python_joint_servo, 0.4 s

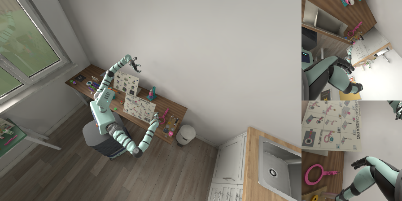R joints 48 97 -26 111 -87 43 121, 567 -323 238, 56 -10 -82, 36 92 14, 81, tips 13 -9 104, 18 87 105, 4 88 106. L joints 121 64 -63 56 -47 88 -54, 606 120 606, 30 -88 38, 24 45 86, 40, tips 13 -13 105, 18 -66 105, 3 -65 105. Torso joints 151. Base. Camera 159 -731 1370, 33 47 -82, 83 -55 2
right.servo_j([0.845, 1.689, -0.462, 1.942, -1.519, 0.752, 2.105])
right.gripper.move(0.081)
right.move_thumb(0.013, -0.009, 0.104)
right.move_index(0.018, 0.087, 0.105)
right.move_middle(0.004, 0.088, 0.106)
left.servo_j([2.112, 1.110, -1.099, 0.978, -0.821, 1.537, -0.938])
left.gripper.move(0.040)
left.move_thumb(0.013, -0.013, 0.105)
left.move_index(0.018, -0.066, 0.105)
left.move_middle(0.003, -0.065, 0.105)
torso.move(0.151)
base.move(0.000, 0.000, 0.000)

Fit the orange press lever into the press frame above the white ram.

right.servo_j([0.845, 1.690, -0.461, 1.942, -1.519, 0.752, 2.106])
right.gripper.move(0.080)
right.move_thumb(0.013, -0.008, 0.104)
left.servo_j([2.266, 1.160, -1.539, 1.166, -1.265, 1.954, -0.785])
left.move_thumb(0.013, -0.013, 0.104)
